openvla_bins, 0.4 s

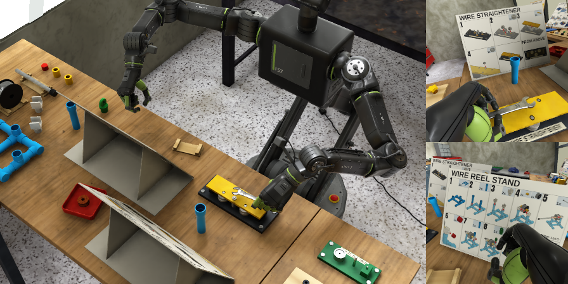R -233 -108 1953, 41 82 39, -63 57 -53, 8, tips 18 31 107, 18 63 108, 7 44 74, -10 40 66, -22 39 59. L 133 179 1773, -41 42 81, 57 -58 59, 2, tips 18 -33 107, 19 -57 109, 7 -44 64, -10 -42 58, -22 -41 52. Base. Camera 1497, -2 -68 -73

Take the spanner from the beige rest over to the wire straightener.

128 128 128 128 128 128 20 128 128 128 128 128 128 128 128 128 128 128 128 128 128 128 139 146 124 127 132 132 0 128 128 128 128 128 128 128 128 128 128 128 128 128 128 128 128 128 128
